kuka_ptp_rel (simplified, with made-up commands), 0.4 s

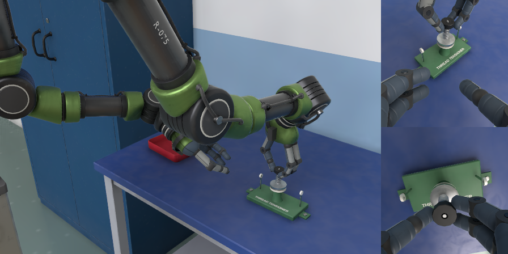R joints 0 21 63 40 -86 87, 590 -154 109, 0 -1 -100, 0 -100 1, 18, tips 0 -19 144, 12 16 145, -12 16 145. L joints -20 -6 87 63 -66 28, 479 -58 130, 60 -51 -62, -65 -76 0, 34, tips 0 26 145, 12 -25 147, -12 -25 147. Torso joints 816. Base. Camera -198 -751 708, 57 69 -44, 76 -65 -3

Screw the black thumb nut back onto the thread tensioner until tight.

R: PTP_REL {A1 -3.90, A2 -7.15, A3 9.99, A4 -18.00, A5 24.43, A6 48.07}
R: GRIP(2.4)
R: SET_thumb({thumb_x 0.0, thumb_y 2.9, thumb_z -0.8})
R: SET_index({index_x 0.0, index_y -1.4, index_z 0.2})
R: SET_middle({middle_x 0.0, middle_y -1.7, middle_z 0.4})
L: PTP_REL {A1 -0.04, A2 0.05, A3 -0.06, A4 -0.02, A5 0.03, A6 0.02}
